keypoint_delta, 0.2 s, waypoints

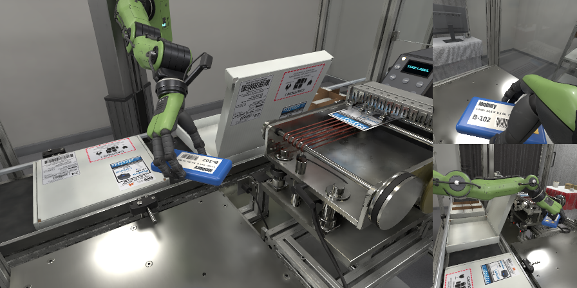R -61 316 476, 41 88 -24, -51 0 -86, 65, tips 16 6 125, 23 85 125, 6 87 125, -10 44 56. Camera 547, -1 50 86, 100 3 0

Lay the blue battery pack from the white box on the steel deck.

R500530500493500488508500513t503538493i499481498m499481496r500499500
